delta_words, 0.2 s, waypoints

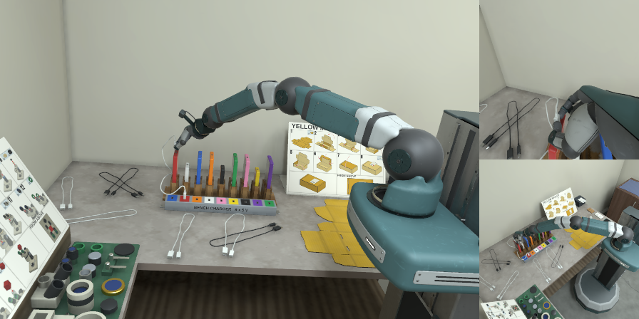R -188 518 1375, -60 80 -4, -1 4 100, 2, tips 18 35 107, 18 58 109, 7 45 62. Base. Camera 707, 4 37 93, 100 -10 0

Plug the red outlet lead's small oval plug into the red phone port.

R down 5 tipaway 0 close 2t501513492i503486491m500500499 B500500500
